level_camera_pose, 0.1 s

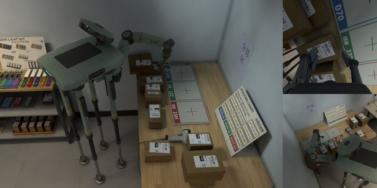R 171 1254 1620, -14 99 2, 95 14 -29, 72. Base. Camera 1438, 0 69 73, 100 1 0
R543813655486599502595514471072 B500500500

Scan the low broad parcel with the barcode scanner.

R545813642487599502591512461072
